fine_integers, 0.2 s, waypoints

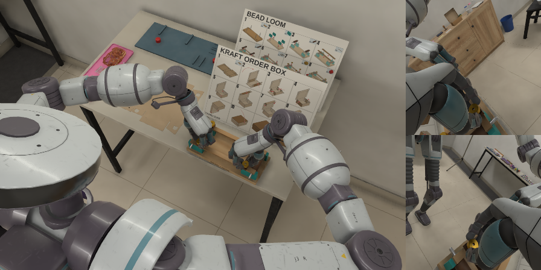R 541 -199 900, -1 -1 -100, -41 91 0, 14, tips 21 41 152, 34 75 155, 9 76 154. L 552 -6 899, 0 0 -100, 29 96 0, 15, tips 22 -40 153, 33 -77 155, 9 -74 154. Base. Camera -41 -398 2068, 45 28 -85, 47 -88 -5
54134,-19945,89974,6596,-30618,48,1407,2074,4118,15249,3412,7535,15455,883,7595,15391,55209,-615,89855,-4567,-31067,70,1479,2179,-4019,15294,3349,-7688,15467,859,-7387,15398,0,0,0

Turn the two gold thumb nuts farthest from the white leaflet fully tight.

54079,-19923,89970,3371,-31240,-72,44,2348,6057,14582,3208,6544,15065,806,6618,14967,55207,-714,89955,-7789,-30415,67,0,2373,-6121,14588,3193,-6577,15063,840,-6589,14996,4,5,2
